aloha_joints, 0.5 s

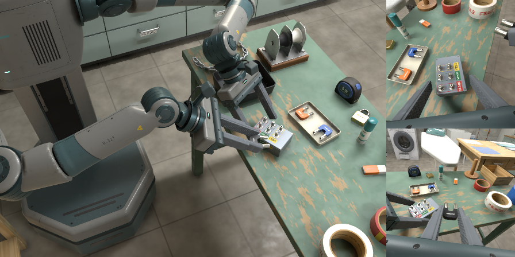R joints 75 -16 -79 82 48 -51 30, 539 446 145, 27 79 -55, 95 -32 0, 34. L joints -29 71 26 141 40 -86 -111, 447 535 42, 54 31 -78, 49 -87 0, 94. Torso joints 586. Camera 979 105 905, -56 23 -80, 38 92 0
[-0.511, 1.239, 0.453, 2.469, 0.693, -1.505, -1.943, 0.73, 1.312, -0.272, -1.373, 1.436, 0.840, -0.887, 0.519, 0.27, 0.586]

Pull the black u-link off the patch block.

[-0.390, 1.402, 0.548, 2.431, 0.950, -1.648, -1.742, 0.73, 1.288, -0.291, -1.390, 1.391, 0.827, -0.856, 0.502, 0.00, 0.586]
